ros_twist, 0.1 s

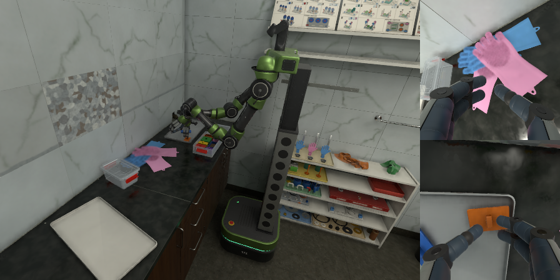R 630 -22 50, 0 3 -100, -13 99 3, 20, tips 0 -19 146, 12 18 146, -12 18 146. L 628 225 195, 61 28 -74, -26 -81 -52, 12, tips 0 15 145, 12 -14 147, -12 -14 146. Base. Camera -10 1477 866, 25 -85 -46, -95 -31 6

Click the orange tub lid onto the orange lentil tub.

right_twist: {linear: {x: -0.001, y: -0.007, z: -0.046}, angular: {x: 0.00, y: 0.00, z: 0.00}}
right_gripper: {position: 0.020}
right_thumb: {thumb_x: 0.000, thumb_y: 0.000, thumb_z: 0.000}
right_index: {index_x: 0.000, index_y: 0.000, index_z: 0.000}
right_middle: {middle_x: 0.000, middle_y: 0.000, middle_z: 0.000}
left_twist: {linear: {x: 0.000, y: 0.000, z: 0.000}, angular: {x: 0.00, y: 0.00, z: 0.00}}
left_gripper: {position: 0.012}
left_thumb: {thumb_x: 0.000, thumb_y: 0.000, thumb_z: 0.000}
left_index: {index_x: 0.000, index_y: 0.000, index_z: 0.000}
left_middle: {middle_x: 0.000, middle_y: 0.000, middle_z: 0.000}
cmd_vel: {linear: {x: 0.000, y: 0.000}, angular: {z: 0.00}}
